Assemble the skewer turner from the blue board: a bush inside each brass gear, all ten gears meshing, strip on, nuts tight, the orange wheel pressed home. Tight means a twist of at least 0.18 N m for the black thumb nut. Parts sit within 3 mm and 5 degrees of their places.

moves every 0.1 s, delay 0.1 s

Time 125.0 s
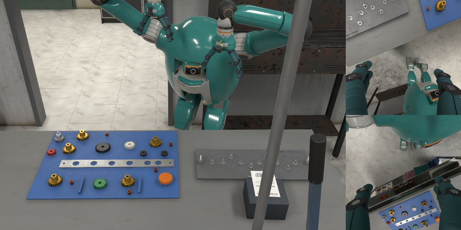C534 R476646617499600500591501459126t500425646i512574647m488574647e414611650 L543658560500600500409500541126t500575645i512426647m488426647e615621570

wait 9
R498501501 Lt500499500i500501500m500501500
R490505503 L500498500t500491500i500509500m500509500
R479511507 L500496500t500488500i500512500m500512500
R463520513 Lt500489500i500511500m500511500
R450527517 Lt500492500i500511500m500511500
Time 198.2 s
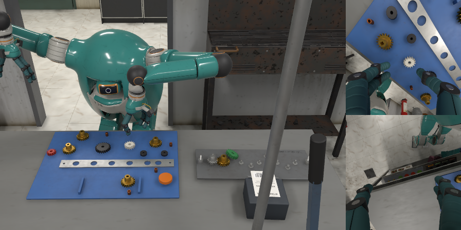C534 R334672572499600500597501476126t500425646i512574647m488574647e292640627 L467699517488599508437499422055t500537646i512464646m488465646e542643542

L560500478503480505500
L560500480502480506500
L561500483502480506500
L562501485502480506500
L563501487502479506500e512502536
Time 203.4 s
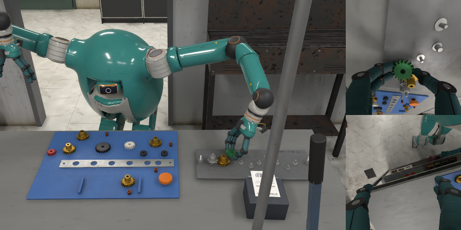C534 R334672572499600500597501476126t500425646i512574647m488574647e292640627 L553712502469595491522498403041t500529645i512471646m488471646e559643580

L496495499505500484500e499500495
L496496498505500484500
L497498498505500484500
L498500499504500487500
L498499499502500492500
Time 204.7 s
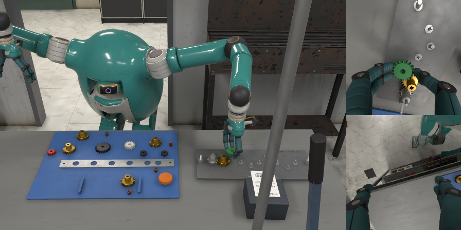C534 R334672572499600500597501476126t500425646i512574647m488574647e292640627 L552711501499600501523501403041t500529645i512471646m488471646e558643575

L500505499504494502500
L500506500
L500506500
L500505500
L500506500
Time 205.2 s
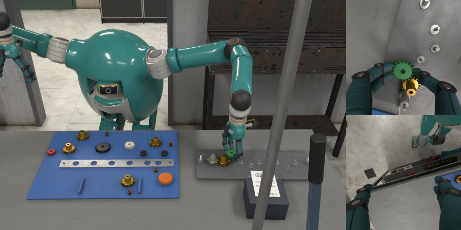C534 R334672572499600500597501476126t500425646i512574647m488574647e292640627 L552714501497600504528505404041t500529645i512471646m488471646e557643573

L500506500
L500506500
L500505500
L500505501
L500500500
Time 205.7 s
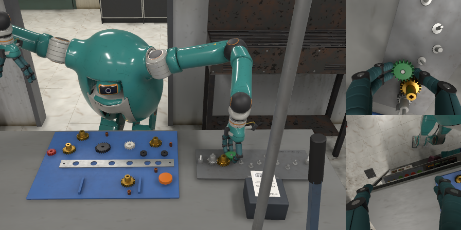C534 R334672572499600500597501476126t500425646i512574647m488574647e292640627 L552716501498600504528504404041t500529645i512471646m488471646e557643573

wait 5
Lt500495499i500503499m500504499
Lt500499500i500501500m500501500
Lt500501500i500499500m500499500
Lt500503500i500497500m500498500
Lt500504500i500496500m500496500
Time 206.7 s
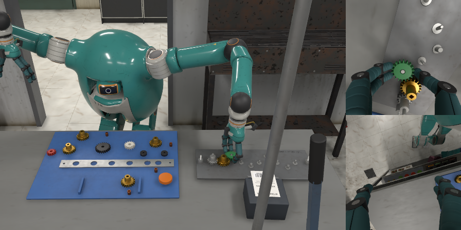C534 R334672572499600500597501476126t500425646i512574647m488574647e292640627 L552716501498600504528505404044t500531645i512469646m488469646e557643572

Lt500504500i500496500m500496500
Lt500504500
Lt500504500
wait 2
L500497500
L500489500
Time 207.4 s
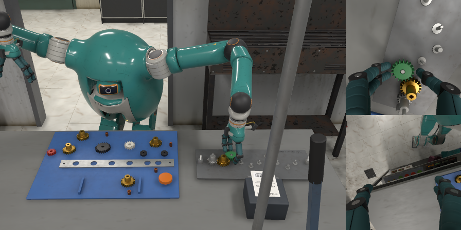C534 R334672572499600500597501476126t500425646i512574647m488574647e292640627 L552716501498600504528505404053t500536645i512466646m488466646e557643573

L500483500
L500481500t500499500
L500485500
hold
Li500499500
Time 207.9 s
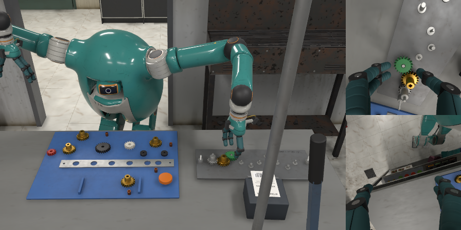C534 R334672572499600500597501476126t500425646i512574647m488574647e292640627 L551708501497600504528505404053t500536645i512466646m488466646e557643574

hold
hold
L500492500t500493500i500508500m500507500
L497484500t500488500i500512500m500512500
L481480500500504500500t500488500i500512500m500512500
L461482501500508500500t500489500i500512500m500512500
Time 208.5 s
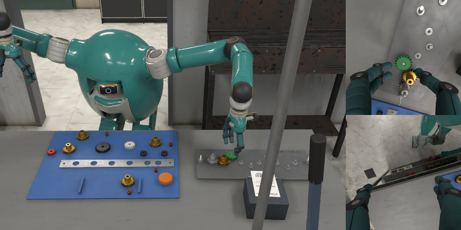C534 R334672572499600500597501476126t500425646i512574647m488574647e292640627 L550703501497600504528505404038t500528645i512473646m488473647e557642574

L446489502500514499500t500498500i500502500m500501500
L440497503500518500500t500495499i500504499m500504499
L437500503500521500500t500499500i500501500m500501500
L437500505499522500500t500497499i500503499m500503499
L438500508499523501500t500499501i500502501m500502501
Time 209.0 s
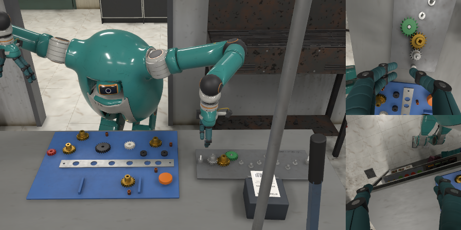C534 R334672572499600500597501476126t500425646i512574647m488574647e292640627 L520699502500600504497504400023t500520645i512480646m488480646e555643565

L439500510500523501500t500499500i500501500m500501500
L438500513500524501500t500496499i500503499m500503499
L439500515499523501500t500499500i500501500m500501500e483501467
L440500517499523501500t500497499i500503499m500503499e479499465
L442499519500523501500t500501501i500499501m500499501e474499463
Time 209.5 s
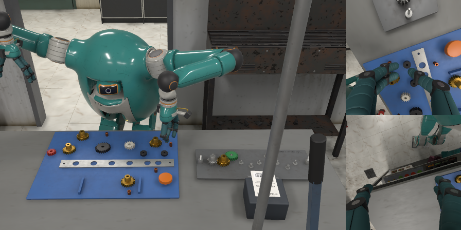C534 R334672572499600500597501476126t500425646i512574647m488574647e292640627 L486699509501600502455502411018t500518645i512483646m488483646e547644547

L443500522500523501500t500497500i500502500m500502500e470501462
L443500524500523501500t500500501i500500501m500500501e464501461
L444500526500523501500t500496499i500503499m500503499e459499462
L444500529500523501500t500502500i500499500m500499500e454497464
L446500531499522501500m500499500e449497467
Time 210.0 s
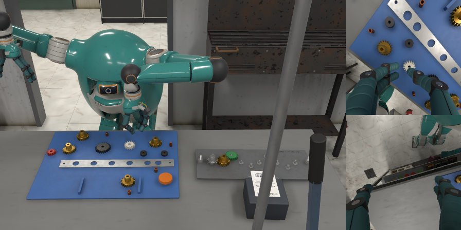C534 R334672572499600500597501476126t500425646i512574647m488574647e292640627 L455699522501600501421501438014t500516645i512484646m488484646e526643527

L448501531500520501500t500503501e446498471
L450503529500515501500e444497476
L456509527500511501500
L473513517
L490515506
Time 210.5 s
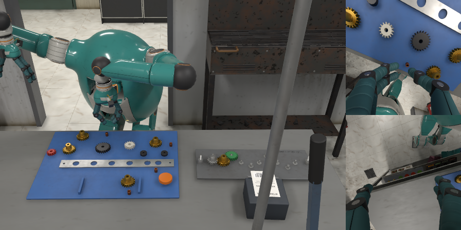C534 R334672572499600500597501476126t500425646i512574647m488574647e292640627 L428702537500600500407500464018t500519646i512483646m488483646e499643515

L499510500
hold
hold
L500500500
hold
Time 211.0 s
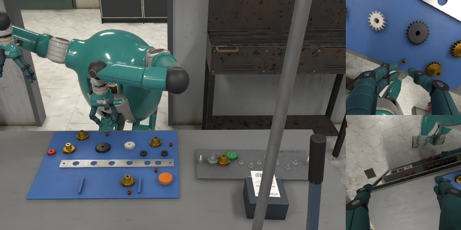C534 R334672572499600500597501476126t500425646i512574647m488574647e292640627 L427705538500600500407500464018t500519646i512483646m488483646e499645514

hold
L500506499500501500500
L499513498
L499517498
L499518498
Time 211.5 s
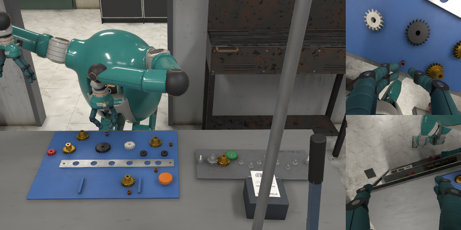C534 R334672572499600500597501476126t500425646i512574647m488574647e292640627 L427710537500600500407500465018t500519646i512483646m488483646e498648513

L499517499
L500515500
L500511500
L500507500
hold
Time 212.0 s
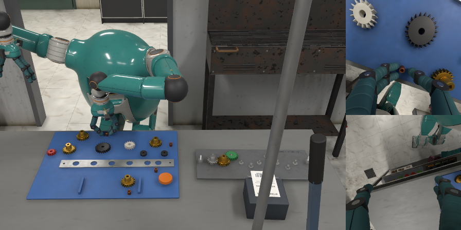C534 R334672572499600500597501476126t500425646i512574647m488574647e292640627 L427717537500600500407500464018t500519646i512483646m488483646e498652512

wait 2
Lt500495500i500504500m500504500
hold
Lt500495500m500504500
Lt500495500i500504500m500504500
Lt500495500i500504500m500504500
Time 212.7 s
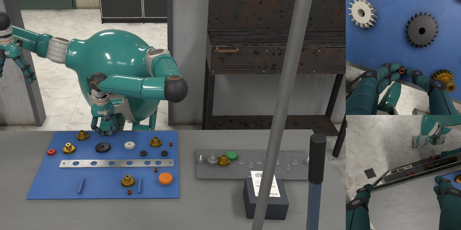C534 R334672572499600500597501476126t500425646i512574647m488574647e292640627 L427717537500600500407500464009t500514646i512487646m488487646e498652512

Lt500495500m500504500
Lt500495500i500504500m500504500
Lt500499500i500504500m500505500
Lt500498499i500501500m500501500
Li500501499
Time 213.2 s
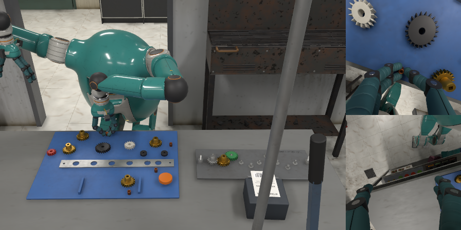C534 R334672572499600500597501476126t500425646i512574647m488574647e292640627 L427717537500600500407500464001t500509646i512490647m488492647e498652512

Li500500499m500498499
Li500501499m500499499
hold
Lm500501500
hold
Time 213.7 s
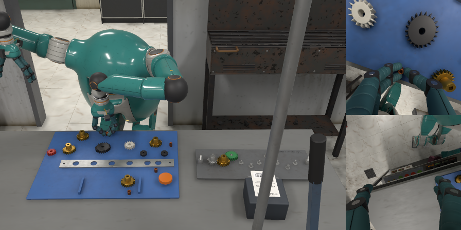C534 R334672572499600500597501476126t500425646i512574647m488574647e292640627 L427717537500600500407500464001t500509645i512489646m488490646e498652512

L500496500
L500488500
L504476497e506484505
Re500499500 L510463494500499499500e515476509
L524463487500498500500
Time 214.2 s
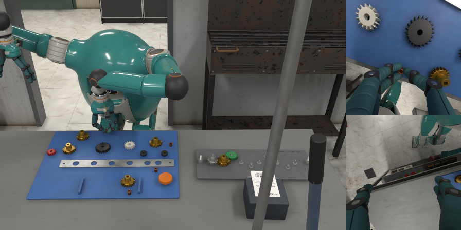C534 R334672572499600500597501476126t500425646i512574647m488574647e292640627 L428710536500600500407500464001t500509645i512489646m488491646e501646514

L541477479500497500500
L553493473501497500500
L556499471501497500500
L556500472500496500500
L557500473499496499500
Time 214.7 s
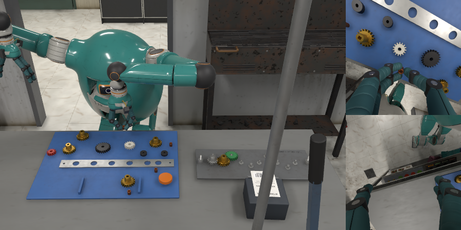C534 R334672572499600500597501476126t500425646i512574647m488574647e292640627 L453701523499600501409500459001t500509645i512490646m488491646e531646530

L557500474499496499500
L558500475500496499500
L560500476500496500500
L559500479500496500500
L560500480500496499500
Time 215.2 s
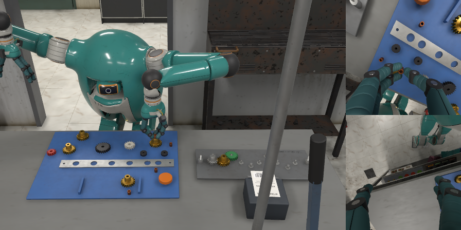C534 R334672572499600500597501476126t500425646i512574647m488574647e292640627 L485701510499600500412500452001t500509645i512490646m488491646e550645552

L560500480499496499500
L560500481499496500500
L561500483500496500500
L562500485500496499500e507499519
L563500487499496499500
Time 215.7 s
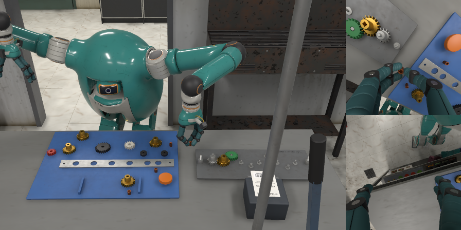C534 R334672572499600500597501476126t500425646i512574647m488574647e292640627 L518701500499600501416500446001t500509645i512490646m488491646e555643566

L562500488499496499500
L564501489500496499500
L560504489500497499500
L553511491499498499500
L537517493
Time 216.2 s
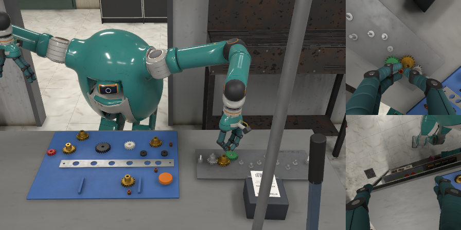C534 R334672572499600500597501476126t500425646i512574647m488574647e292640627 L552702494499600501420500440001t500509645i512490646m488491646e556643569

L517519497
L503515499
hold
L499502500
hold
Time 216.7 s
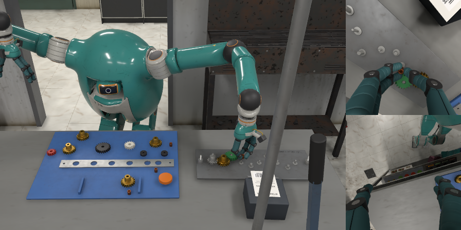C534 R334672572499600500597501476126t500425646i512574647m488574647e292640627 L559709493500600500420500440001t500509645i512490646m488491646e556643568

L500500500
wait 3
L499501500
L498503501501500499500
L498505501501500498500
L499506501
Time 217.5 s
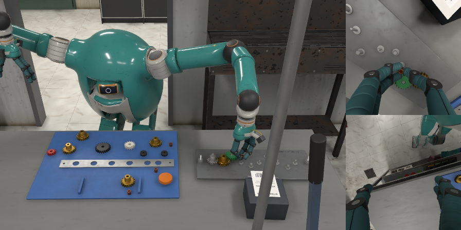C534 R334672572499600500597501476126t500425646i512574647m488574647e292640627 L558711493502600500420502440001t500509645i512490646m488491646e556643568

L500506501
L500506500
L500506500
L500506500
L500505500i500502499
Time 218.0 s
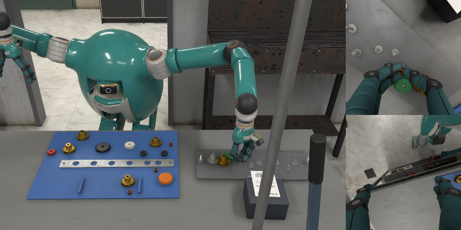C534 R334672572499600500597501476126t500425646i512574647m488574647e292640627 L558714493502600501420502440001t500509645i512490646m488491646e556643567

L500505500
L500504500
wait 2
Li500501500
Lt500499500
Lt500501500i500499500m500499500
Lt500502500i500498500m500498500
Lt500504500i500497500m500496500
Lt500504500i500496500m500495500
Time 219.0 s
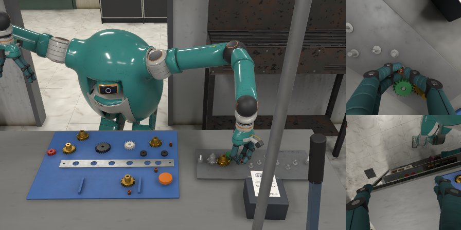C534 R334672572499600500597501476126t500425646i512574647m488574647e292640627 L558715493502600501420502440004t500510646i512488646m488490646e556644567

Lt500511500i500490500m500490500
Lt500510500i500490500
Li500494500
hold
hold
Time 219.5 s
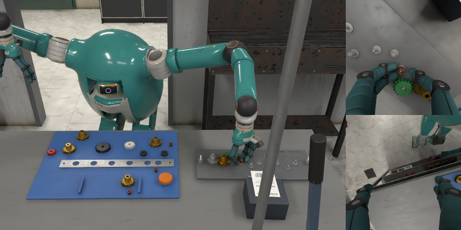C534 R334672572499600500597501476126t500425646i512574647m488574647e292640627 L558715493502600500420502440025t500521646i512478646m488480646e556644567

L500494500
L500485500
L493472500
L482461502500501500500
L463467504500503500500
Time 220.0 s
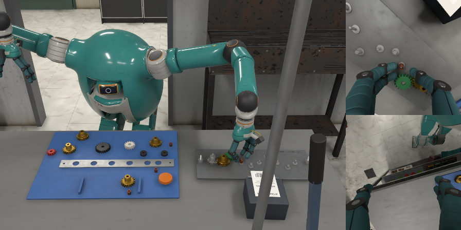C534 R334672572499600500597501476126t500425646i512574647m488574647e292640627 L556707493502600500420502440026t500522646i512478646m488479646e556642569

L445483507500505500500e500502499
L435496508501507500500
L432499508501507501500
L433500508500508501500
L433501508500508501500
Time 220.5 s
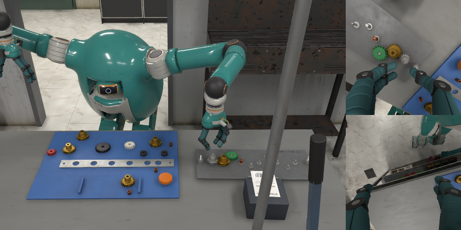C534 R334672572499600500597501476126t500425646i512574647m488574647e292640627 L525700497502600500414502449026t500522646i512478646m488479646e555643564

L432500508501508501500
L433500508501508501500
L433500508500508501500e480503462
L434500508500508501500e475501460
L434499508501508501500
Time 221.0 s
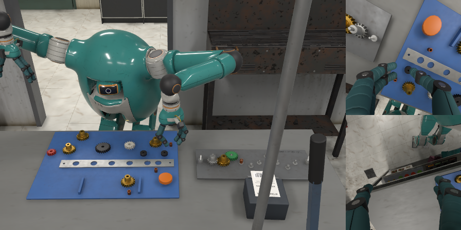C534 R334672572499600500597501476126t500425646i512574647m488574647e292640627 L488700501502600499407502463026t500522646i512478646m488479646e545645545

L434501508501509501500
L435500507500508501500
L434500507500508501500e452500461
L433500508500508501500
L434500507500508501500
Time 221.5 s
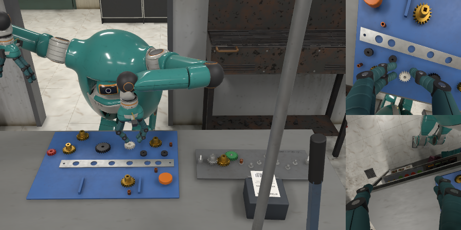C534 R334672572499600500597501476126t500425646i512574647m488574647e292640627 L452700505501600500403501478026t500522646i512478646m488479646e521646522

L434499507500508501500
L434499507500508501500
L433500507500508501500e435499485
L434501507500507501500e437497492
L436502507499505501500
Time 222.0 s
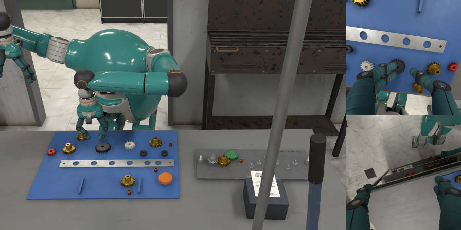C534 R334672572499600500597501476126t500425646i512574647m488574647e292640627 L415700509501600501400501492026t500522646i512478646m488479646e486647512

L440505507499503501500
L459511504
L482516502
L496514500
hold
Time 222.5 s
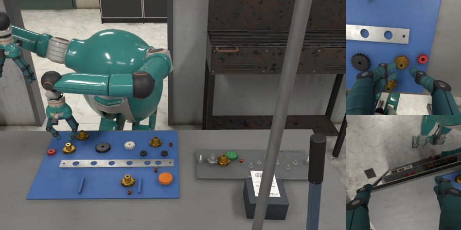C534 R334672572499600500597501476126t500425646i512574647m488574647e292640627 L393705512500600501400501496026t500522646i512478646m488479646e468650512

hold
hold
hold
hold
L501505501
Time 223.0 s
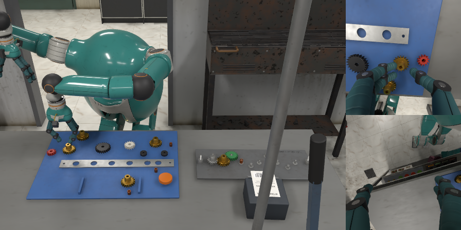C534 R334672572499600500597501476126t500425646i512574647m488574647e292640627 L394706512500600500400500496026t500522646i512478646m488479646e469650512

L502509502
L503512502
L502513502
L501513501
L501511501500501500500
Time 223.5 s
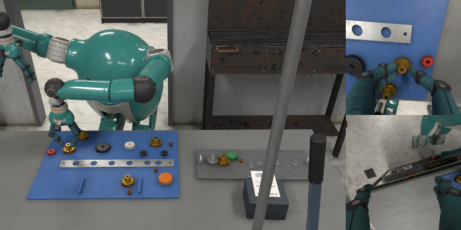C534 R334672572499600500597501476126t500425646i512574647m488574647e292640627 L394712513500600500400500496026t500522646i512478646m488479646e470653512

L501508501
L500505500
hold
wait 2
Lt500495500i500508500m500504500
Li500510500
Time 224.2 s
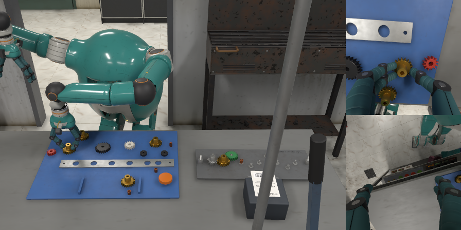C534 R334672572499600500597501476126t500425646i512574647m488574647e292640627 L395714513500600500400500497025t500522646i512479646m488479646e470655511

Lt500495500i500504500m500504500
Lt500495500m500504500
Lt500499500m500504500
Lm500504500
Lt500496498i500503499m500502499
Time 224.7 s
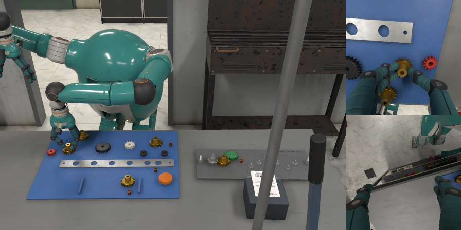C534 R334672572499600500597501476126t500425646i512574647m488574647e292640627 L395714513500600500400500497016t500517646i512483647m488485647e470654511

Lt500489496i500508498m500505498
Lt500486495i500509497m500507497
Lt500488495
Li500509497m500508497
hold
hold
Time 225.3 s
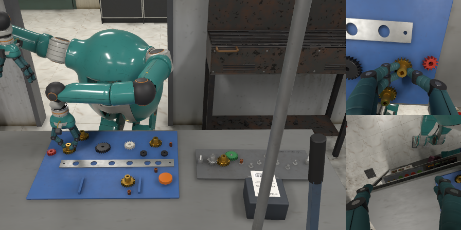C534 R334672572499600500597501476126t500425646i512574647m488574647e292640627 L395714513500600500400500497012t500514645i512484646m488485646e470655511

L500491500
L502480500
L510466499499498500500t500489496i500510497m500509497
L522459498500497500500t500488495
L542468495500495500500t500487495i500511496m500510496
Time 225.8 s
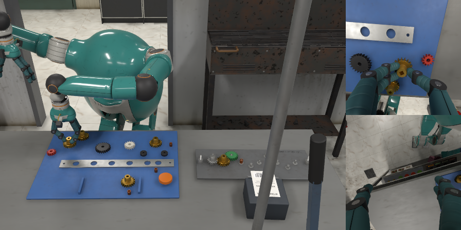C534 R334672572499600500597501476126t500425646i512574647m488574647e292640627 L399701513500600500400500494012t500514645i512485647m488485646e474648512

L559487493501493500500t500485493i500512495m500511495
L567498492501491500500m500512495e565497505
L569500492500489499500e567498512
L567499493500489499500e564498518
L567500493501489500500e562499524
